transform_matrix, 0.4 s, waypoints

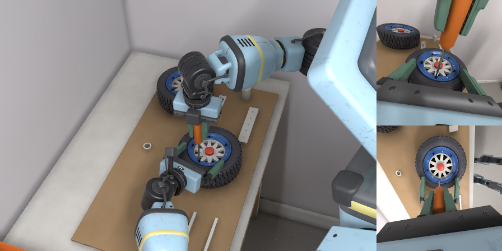R 540 20 192, 0 1 -100, -93 -36 0, 22. L 537 15 98, 10 -96 -27, -99 -10 0, 110. Base. Camera 43 627 1078, 45 -51 -74, -78 -63 -4
right matrix: 0.356 -0.934 0.001 0.540 -0.934 -0.356 0.006 0.020 -0.005 -0.003 -1.000 0.192; gripper: 0.022
left matrix: 0.028 -0.994 0.101 0.537 -0.268 -0.105 -0.958 0.015 0.963 0.000 -0.270 0.098; gripper: 0.110
base: 0.000 0.000 0.000

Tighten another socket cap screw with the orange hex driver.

right matrix: 0.963 -0.269 0.000 0.541 -0.269 -0.963 0.007 0.020 -0.002 -0.006 -1.000 0.192; gripper: 0.013
left matrix: 0.036 -0.995 0.097 0.537 -0.279 -0.103 -0.955 0.015 0.960 0.007 -0.281 0.093
